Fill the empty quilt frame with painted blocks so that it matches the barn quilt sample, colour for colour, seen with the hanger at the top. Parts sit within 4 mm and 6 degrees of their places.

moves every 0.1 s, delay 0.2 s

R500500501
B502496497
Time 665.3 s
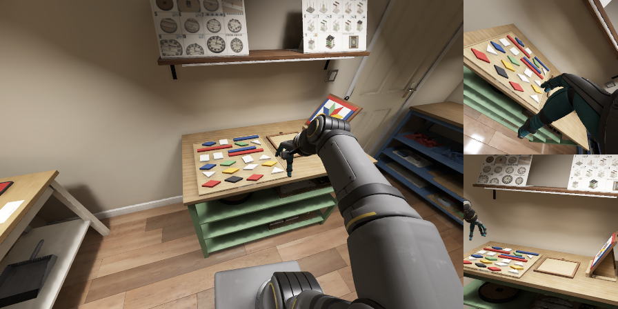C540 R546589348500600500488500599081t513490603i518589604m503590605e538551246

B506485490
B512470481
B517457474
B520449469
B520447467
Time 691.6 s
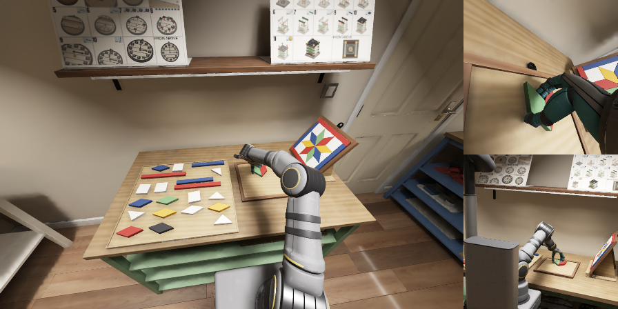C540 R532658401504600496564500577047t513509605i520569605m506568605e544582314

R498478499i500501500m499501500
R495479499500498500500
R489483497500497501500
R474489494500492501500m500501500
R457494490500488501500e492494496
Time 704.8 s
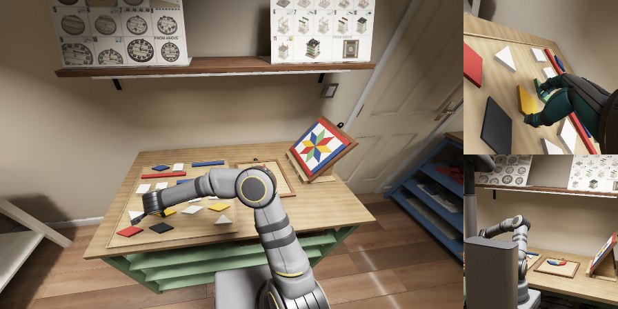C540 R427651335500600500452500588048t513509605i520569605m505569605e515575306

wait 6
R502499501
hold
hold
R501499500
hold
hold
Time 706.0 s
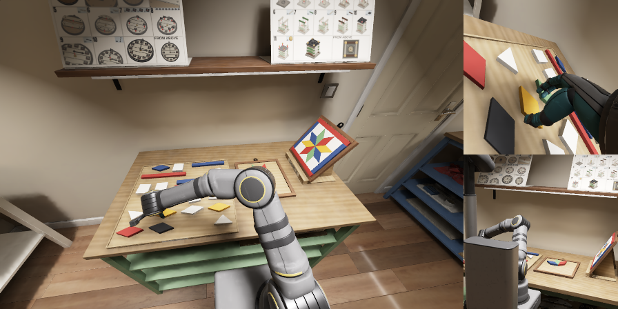C540 R427651335500600500452500588048t513509605i520569605m505569605e515575306

R499506502
R498512504
R498517504
R499517503t500502500i500497500m500497500
R500514501t500505500i500495500m500495500
R501510501i500495500m500495500
Rt500505500i500495500m500495500
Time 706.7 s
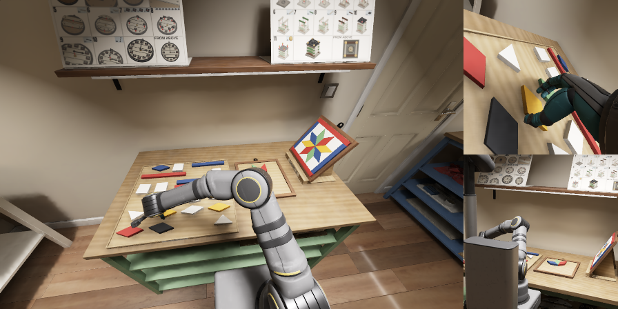C540 R426656336500600500452500588046t513510605i520568605m505568605e513577307

Rt500504500
Rm500499500
Rt500507499i499497499m500497499
Rt500509498i499496499
Rm500496498
Rt500510499i500494500m500494499
hold
R501498500i500494499
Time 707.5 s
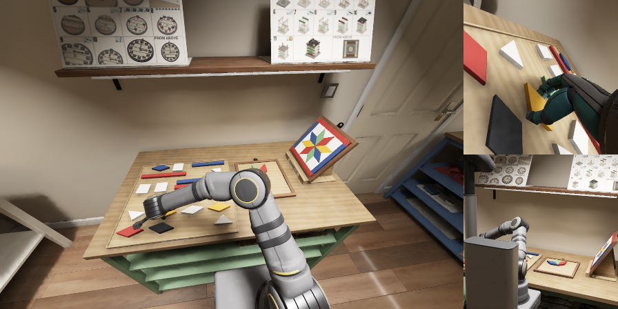C540 R426658336500600500452500588035t513515604i520563605m506563605e513578308

R501492500m500495499
R501486500t501508499i499496499m500496499
R502480501t501507499i499497500m499497499
R503478502t501506499i499498500m499498499
R506479505500499500500
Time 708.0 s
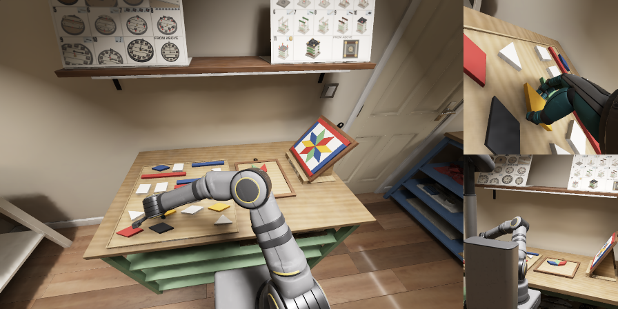C540 R427655336500600500452500588035t513514605i520562605m506562605e514577307

R510482510
R522488520500497500500t501508499i500496499m500496499e523494503
R536493532500495500500t501510498i500495499e534493506
R555497545500493500500m500495499e548492506
R571499553500491500500t500511498i500494499e558492505
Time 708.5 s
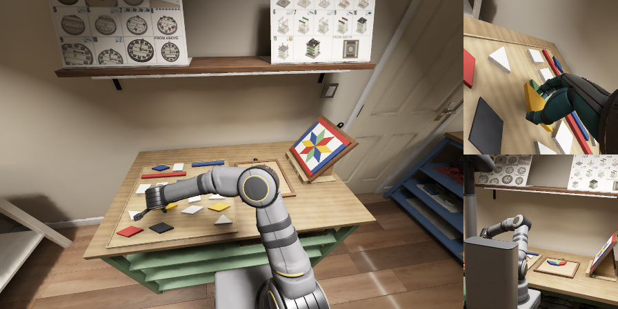C540 R429648342500600500449500586035t513514605i520562605m505562605e516573309

R585500558500490500500e567496502
R595500559500489500500e574502500
R602499556500488500500e580512498
R607499552500488500500e584522496
R611499546500488500500e586533492
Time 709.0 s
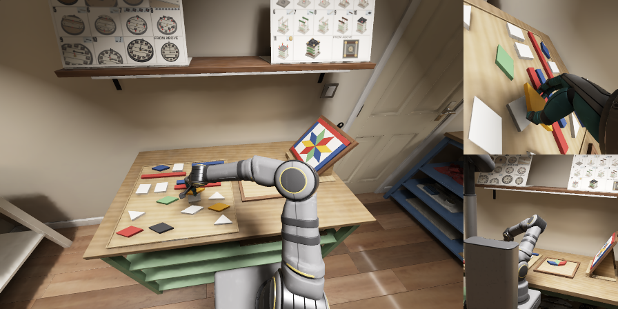C540 R464648363500600500438500579035t513515604i520562605m505562605e546573308

R613499540500488500500e584542487
R612500533500488500500e576546482
R609502527500489500500e565547478
R597506519501490500500e551543478
R582510513500491500500
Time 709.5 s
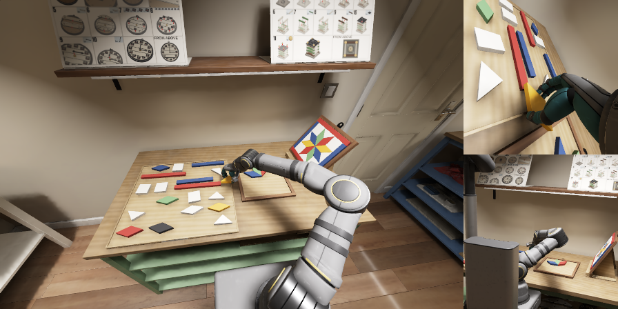C540 R506648378500600500427500568035t512515604i520562605m505562605e577588303

R560510507
R540508504500496500500
R522505502
hold
R504501500500499499500t502510499
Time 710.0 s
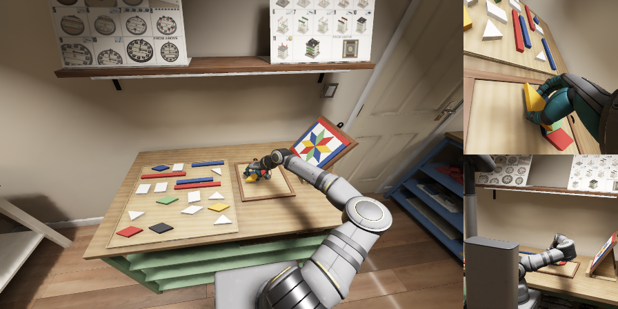C540 R526652380499600500422499562035t512515604i520562605m505562605e583598297

R501500500
hold
hold
hold
hold
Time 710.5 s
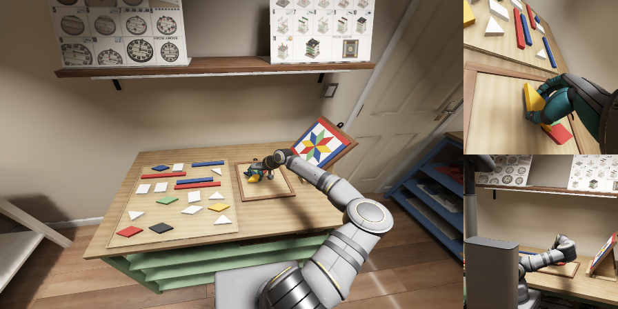C540 R528652381500600500421500561035t514515605i520562605m505562605e584599296

Rt500509498i499495499m500496499
R499500500
hold
Rt500510499
R499500500m500495499
hold
Rt501511498
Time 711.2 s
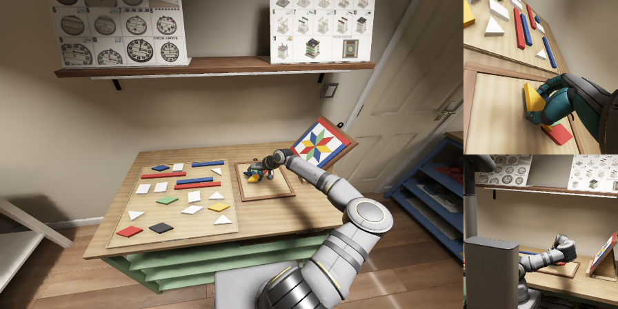C540 R527652381500600500421500561035t513515604i520562605m505562605e584599296

hold
hold
R499503501t501510499
R498507502
R498511502
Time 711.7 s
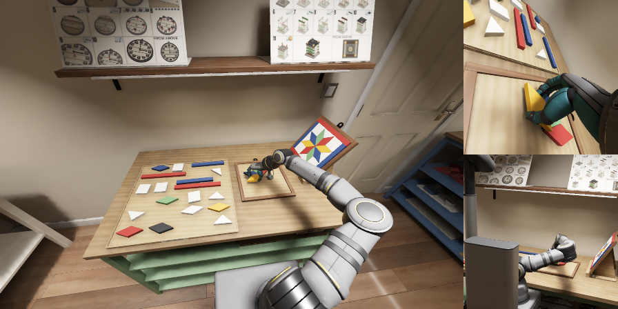C540 R527652380500600500421500561035t513515604i520562605m505562605e584599297

R499512501
R500511501
R500509501t500509499m500496499
R499506502
Rt500506499i500497500m500497499
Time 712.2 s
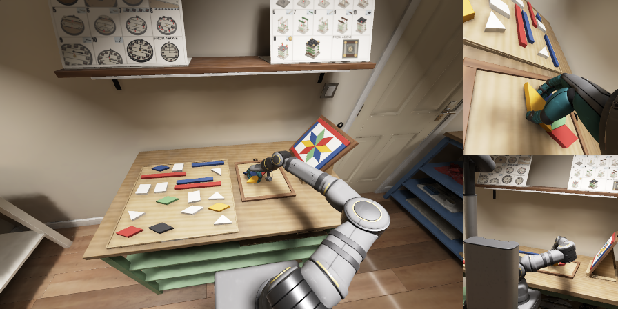C540 R527656381500600500421500561035t513515605i520562605m505562605e584600298

R500502502t500502500i500499500m500499500
R500501501t500499500i500501500m500501500
Rt500499500i500501500m500501500
Rt500498500i500502500m500502500
R500500500t500498500i500503500m500503500
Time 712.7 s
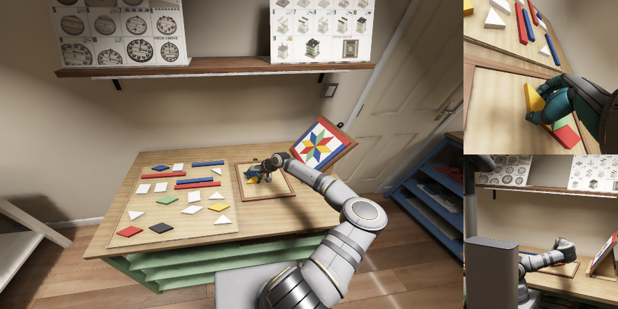C540 R527658382500600500421500561037t513513605i520563605m505563605e583601298

Rt500496500i500505500m500505500
Rt500497500
Rt500499500
R500499500
R500493500
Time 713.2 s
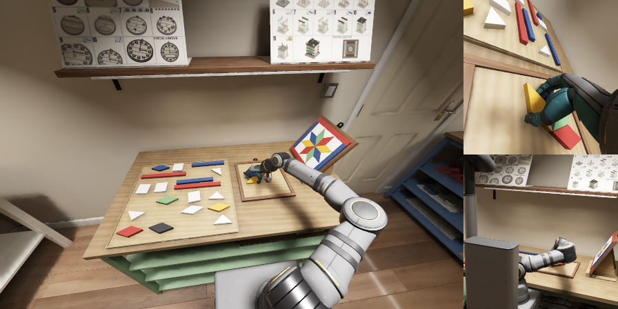C540 R527658382500600500421500561046t513509605i520568605m505568605e583601298

R500486500
R499480500
R498478500t500499500i500501500m500501500
R494480500e497493500
R488483499500501500500e495493503
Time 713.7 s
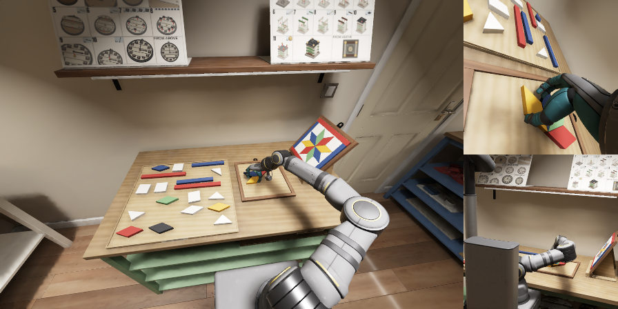C540 R526654381500600500421500561046t513510605i520569605m505569605e583599298

R473489498500502500500e491490506
R455494496500504500500e483484511
R433497492500505500500e472476517
R416499487500506500500e461470521
R403499481500507500500e449464522
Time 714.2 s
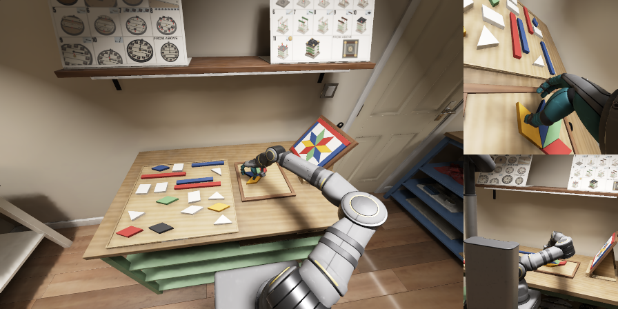C540 R520648382500600500423500563048t513509605i520569605m505569605e584595300

R395500475500508500500e437462522
R391499468500508500500e428463518
R390499462500508501500e421467513
R391499456501508501500e418473507
R392498451501509501500e417482503
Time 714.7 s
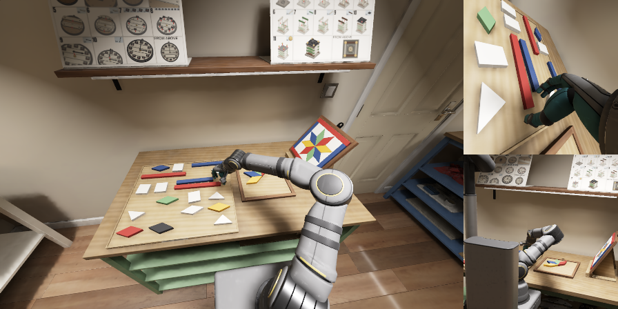C540 R474649371501600499430501571048t513509605i520569605m505569605e554580309

R394498445501509501500e418491499
R397498440501509501500e419499496
R400498435501508501500e420506492
R404498430501508501500e420513487
R410499427501508501500e423518481
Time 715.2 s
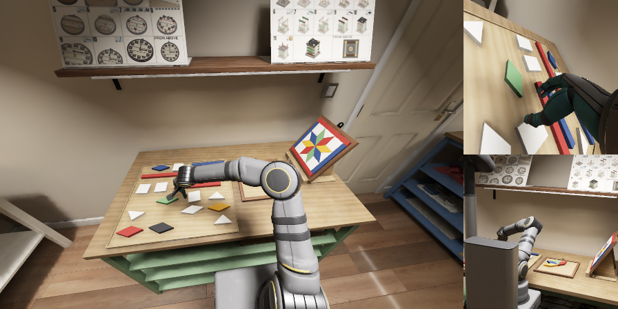C540 R440648354501600499438501578048t513509605i520569605m505569605e532575311

R418500426500508501500e427522475
R431503432500507501500e435524473
R445505440500506501500
R462507456
R476506470
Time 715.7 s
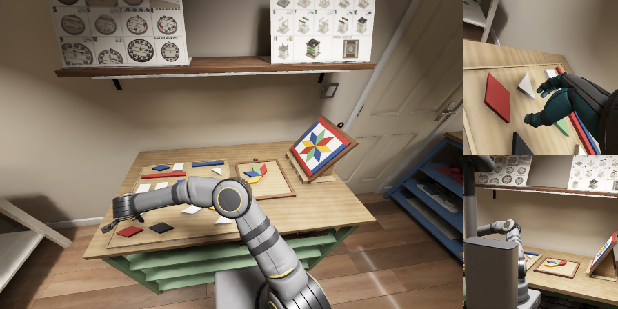C540 R405649325500600500447501585048t513509605i520569605m505569605e498584302

R488504484
hold
R498500497
R500499500500501500500
hold
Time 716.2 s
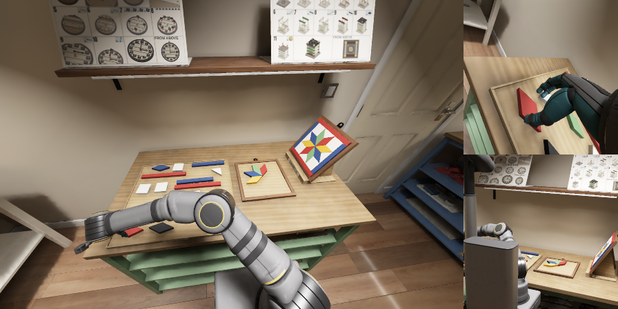C540 R397650318500600500447500585048t513509605i520569605m505569605e490587301

hold
R501500500500500500500
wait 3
R501499501
hold
R502498501
hold
hold
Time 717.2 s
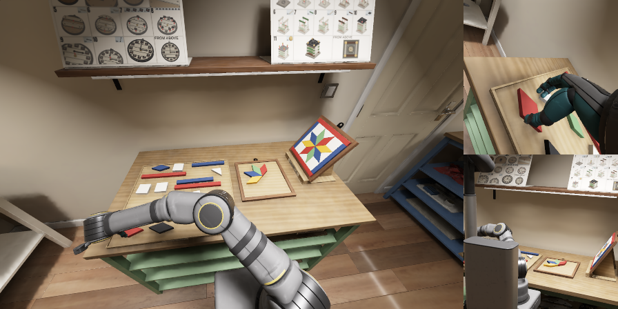C540 R397650318500600500448500585048t513509605i520569605m505569605e490587301

hold
R501506500
R502513500
R502518499
R502518500t500502500i500497500m500497500
R501514500t500504500i500495500m500495500
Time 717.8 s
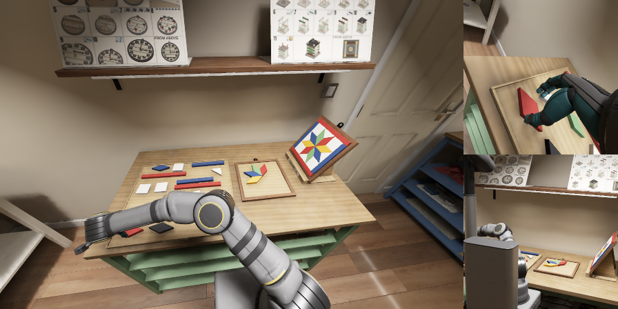C540 R397652318500600500448500585048t513509605i520569605m505569605e490587301

R501509500i500495500m500495500
Rt500504500i500495500m500495500
Rt500504500
Rt500501500i500499500m500499500
Rt500505499i500498500m500498499
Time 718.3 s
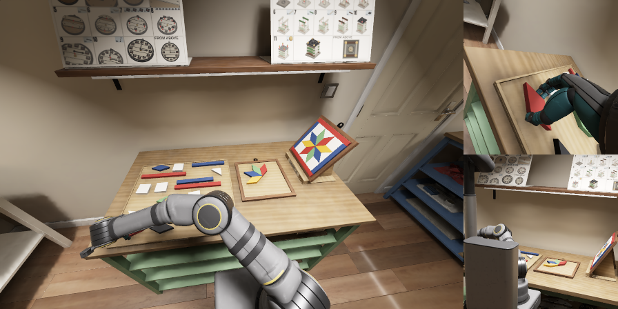C540 R399657317500600500449500586038t513513605i520563605m505563605e491589298

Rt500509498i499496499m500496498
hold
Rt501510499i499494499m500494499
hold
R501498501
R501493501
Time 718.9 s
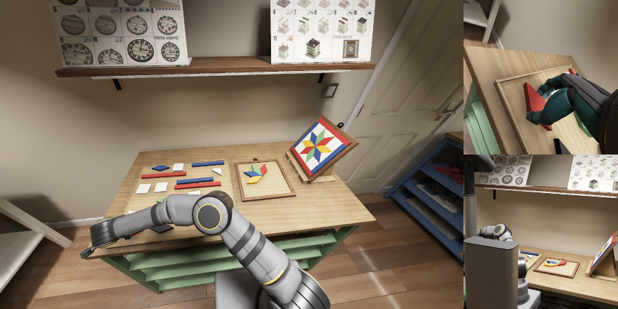C540 R397657318500600500448500585035t513515604i520562605m506562605e489589301

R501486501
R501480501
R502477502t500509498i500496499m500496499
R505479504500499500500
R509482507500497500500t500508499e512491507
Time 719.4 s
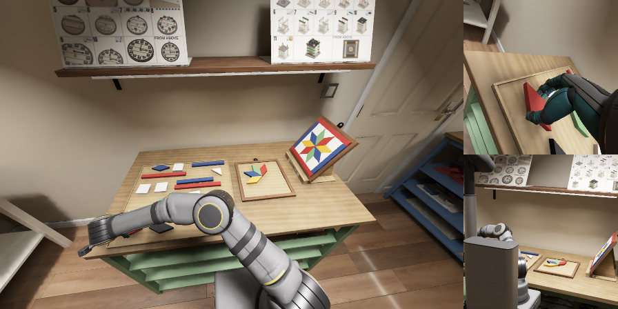C540 R399654317500600500449500586035t513514605i520562605m506562605e491588298

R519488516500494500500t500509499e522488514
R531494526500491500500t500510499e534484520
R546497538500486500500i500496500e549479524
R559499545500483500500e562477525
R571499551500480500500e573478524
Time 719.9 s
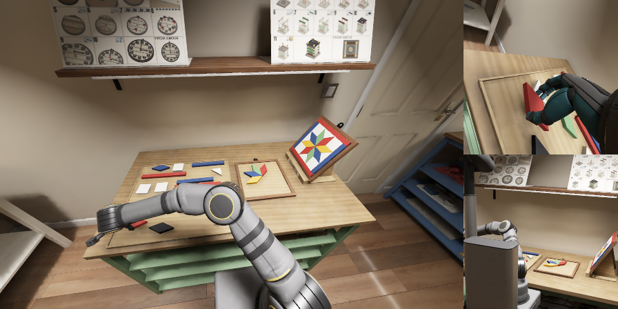C540 R407646326500600500441500581035t512514605i520562605m506562605e501579306

R579500553499479500500e579483521
R586500552499478500500e584491517
R590500551499477500500t501508499m499496499e588502515
R593499549500477500500t501507499e592516513
R595498547500477500500i500497499e594530511
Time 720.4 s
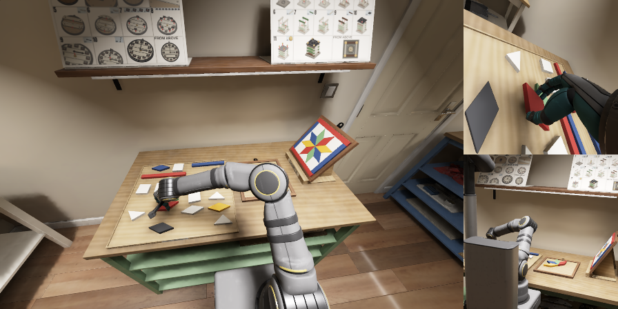C540 R430649341500600500423500564035t512515605i520562605m506562605e521576309

R598498544500477500500e593543506
R601498542500476500500e587552499
R604499539499476501500t501509499i499496500e578556491
R606499536499476501500t501510499i499495500m500495499e565553485
R609499532499476501500e553550482
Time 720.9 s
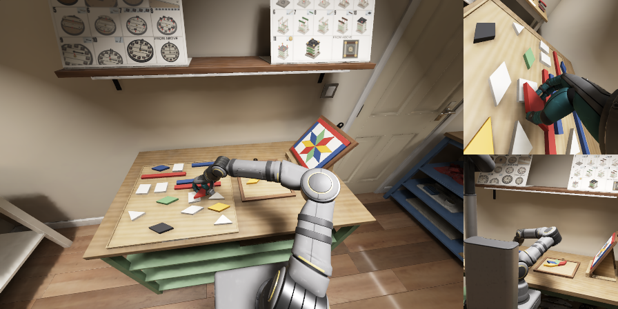C540 R467649358501600501407501538035t513514605i520562605m505562605e557587313

R610500529499476500500e540542482
R609502526499477500500t500508499i500496499m500496499e528534485
R604504522499478500500t500507499i500497499m500497499e518526489
R593508517499481500500t500506499e510521495
R579510513499483500500t500505499
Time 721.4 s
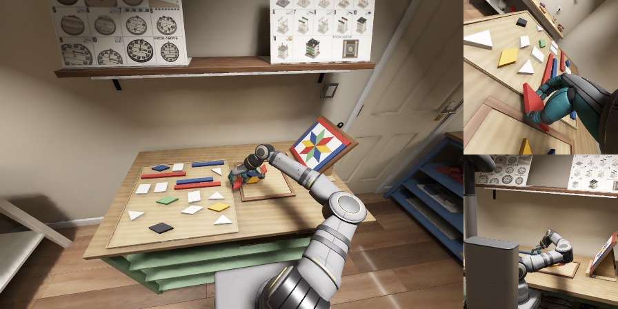C540 R509649370500600501400500507035t513514605i520562605m505562605e577605306

R558510509499488500500t500507499
R539508505499492499500t501510499i500496500m500496499
R521505503499495499500
R510503501t501511498i499495499m500495499
Rt500510499
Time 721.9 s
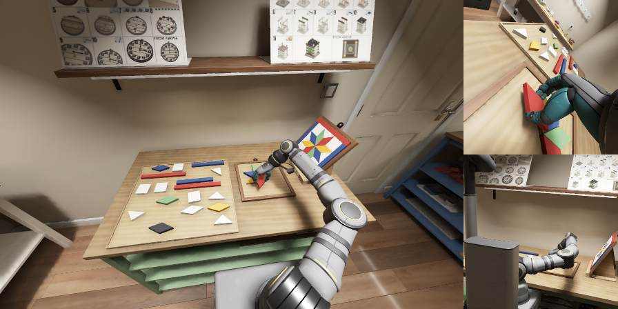C540 R535652375499600500401499489035t513514605i520562605m505562605e580611305

Rt500508499
Ri500496499m500496499
hold
hold
Ri500496500
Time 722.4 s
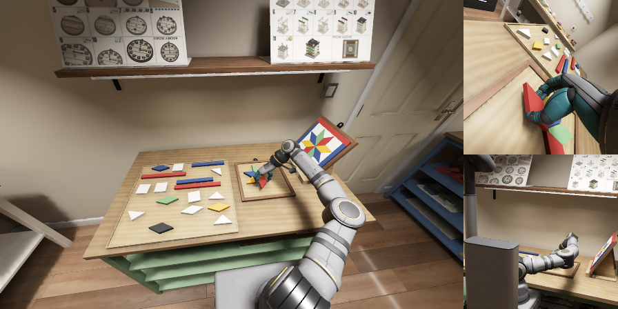C540 R537652375500600500401500487035t513514605i520562605m506562605e580611305

hold
R499500500
hold
Rt501507499
Ri499497499m499497499
Rt501506499
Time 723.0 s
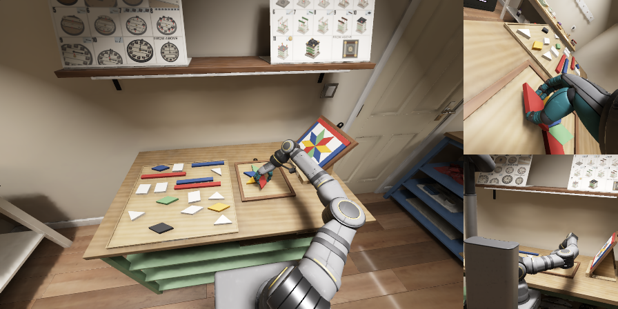C540 R537652375500600500401500487035t513514605i520562606m506562605e580611305

hold
Rt500509499i500496500
R500500500501501500500t500511498i500495499m500495499
R498500500504502501500
R497501499507504501500
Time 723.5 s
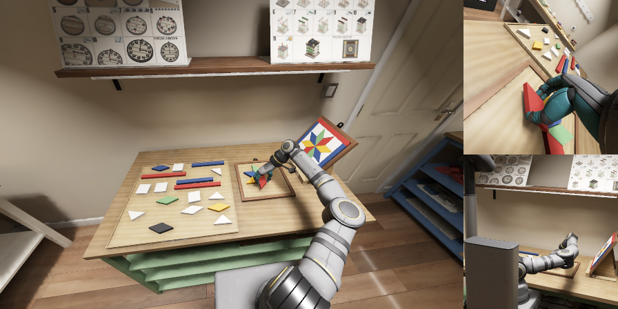C540 R537652375500600500401500487035t513514605i520562605m505562605e580611305

R496503499510505501500
R496505498511505501500
R496508499
R498510499
R499510500
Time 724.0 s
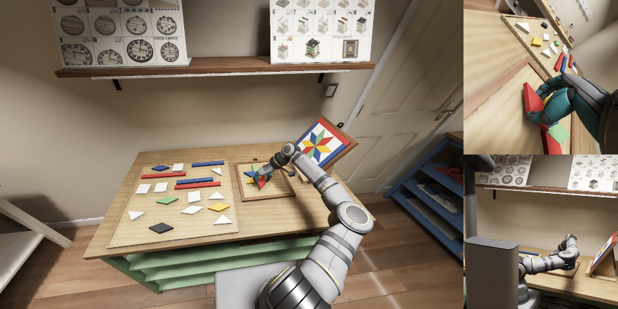C540 R536653375499600509400500492035t513514604i520562605m505562605e583612301

R499509501
R499506501
R498504501t500508499i500496500m500496499
R499502501t500503500i500499500m500499500
R501502501t500499500i500501500m500501500
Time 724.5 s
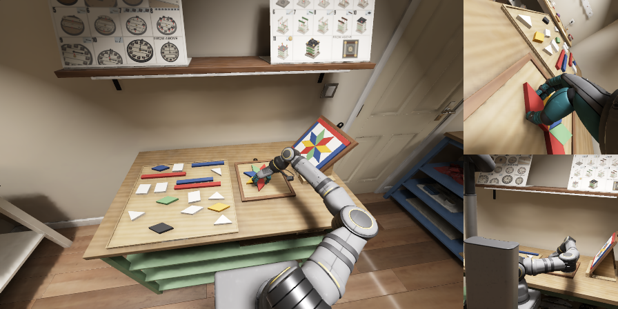C540 R535657375499599513400500493035t513514604i520562605m505562605e585613300

Rt500499500i500502500m500502500
Rt500498500i500502500m500502500
Rt500498500i500502500m500503500
Rt500496500i500504500m500504500
Rt500498500
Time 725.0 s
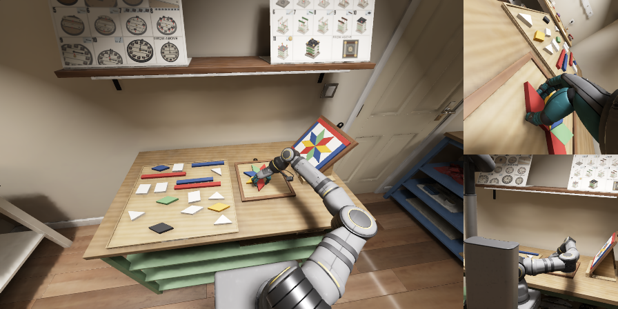C540 R535658375499599513400500493039t513512604i520564605m505564605e585613300

hold
R500498500
R500493500
R500486500
R499480500e499494500
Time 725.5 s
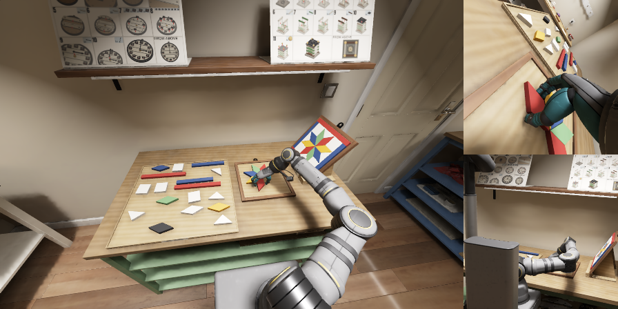C540 R535657375499599513400500493045t513510604i520568605m505568605e585613300

R497478500500501500500t500499500i500502500m500502500e499494500
R492480499500502500500
R485484498500504500500
R468490495499508500500
R449494492498513500500
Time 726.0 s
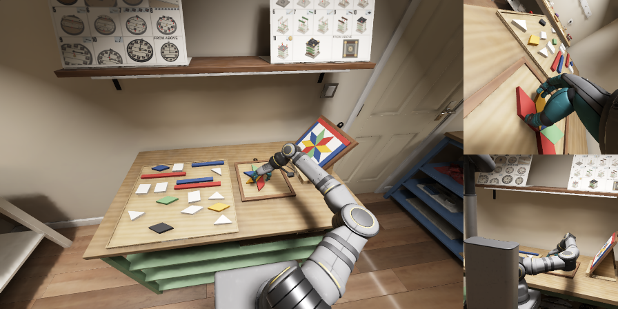C540 R537649376500599513400500495047t513509604i520569605m505569605e588610300

R426498488498519500500e491481506
R408499484497524501500e482471512
R395500481497527501500e470462518
R387499479497529502500e454451523
R384500477497531502500e437444524
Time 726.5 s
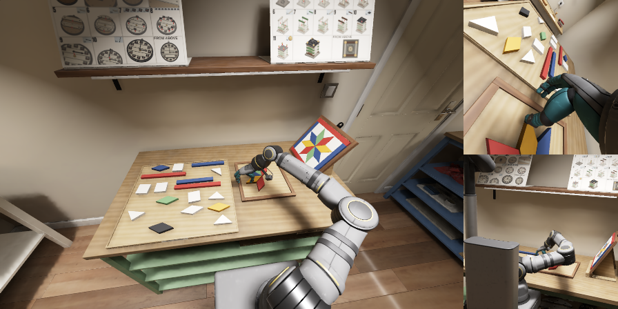C540 R513648372503599510401501517048t513509604i520569605m505569605e585604302

R384500476497531503500e420442521
R385499475498531504500e406446515
R386498475498531504500e398458509
R390497475499531504500e397475504
R395497476499530504500e401492501
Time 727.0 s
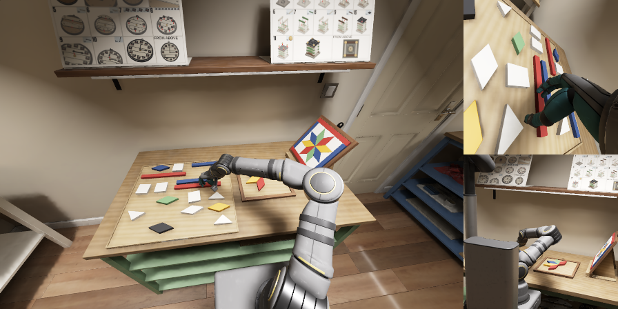C540 R469649364504600503416502555048t513509604i520569605m505569605e560584312

R408499478500527504500e412505498
R422502481501523503500
R444504486501517502500
R463505491501511502500
R480503495
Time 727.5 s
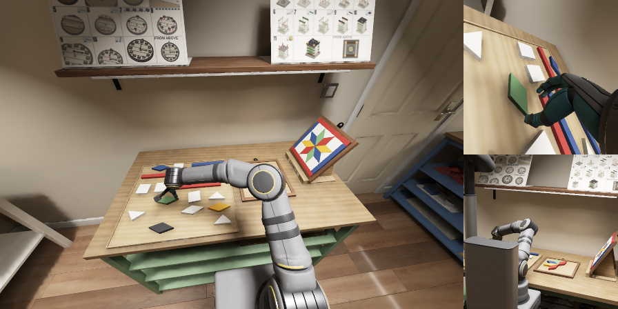C540 R430650355501600500443501582048t513509604i520569605m505569605e519581313

hold
hold
hold
hold
hold
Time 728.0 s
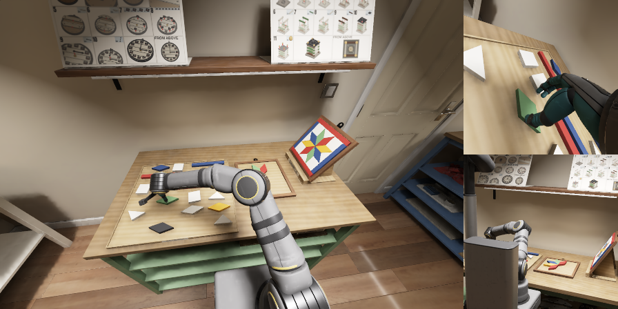C540 R424650353500600500447500585048t513509604i520569605m505569605e514583312

hold
hold
hold
R502499501
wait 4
R503506499
R505513497
R505517497
